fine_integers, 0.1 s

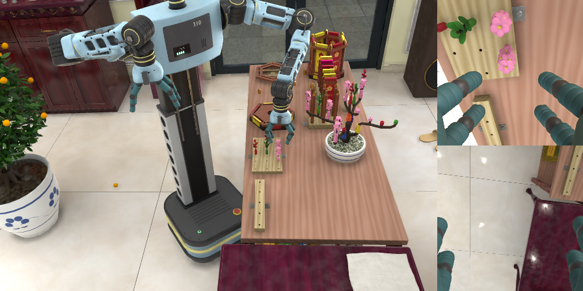R 456 -287 569, 0 0 -100, 47 88 0, 112, tips 19 -66 131, 19 66 131, -19 66 131, -19 -66 131. L 404 212 148, 11 -11 -99, 69 73 -1, 51, tips 18 34 131, 19 -33 131, -19 -33 131, -19 33 131. Base. Camera 1416 -566 1197, -69 34 -64, 51 86 -9
45553,-28741,56919,-7676,-30439,3,11170,1857,-6587,13115,1857,6571,13121,-1857,6571,13121,-1857,-6573,13120,40350,21223,14847,11109,27853,-974,5078,1839,3355,13144,1857,-3343,13096,-1857,-3319,13109,-1857,3293,13123,0,0,0

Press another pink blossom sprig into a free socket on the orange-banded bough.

45517,-28719,56928,-7676,-30437,-5,11170,1857,-6583,13116,1857,6567,13123,-1857,6567,13123,-1857,-6567,13123,40724,19921,11836,11656,27383,-874,5097,1838,3359,13124,1857,-3405,13063,-1857,-3292,13057,-1857,3304,13117,3,-1,-4
